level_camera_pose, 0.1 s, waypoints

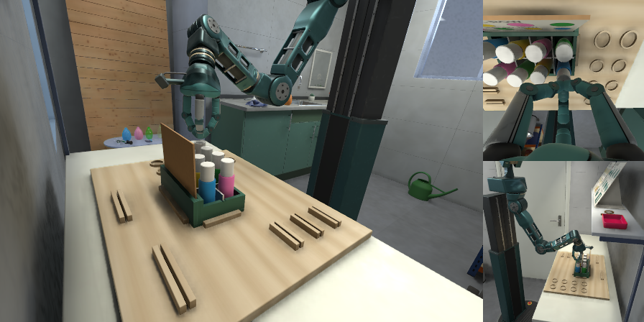R -92 142 548, -1 100 0, -9 0 100, 0, tips 0 -6 149, 5 3 149, -5 3 149. Base. Camera 1158, 3 35 94, 100 -8 0
R477536387499600500491500600000t500500500i500500500m500500500 B500500500

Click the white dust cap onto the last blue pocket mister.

R477536387500600500491500600050t500531475i462478457m538478458
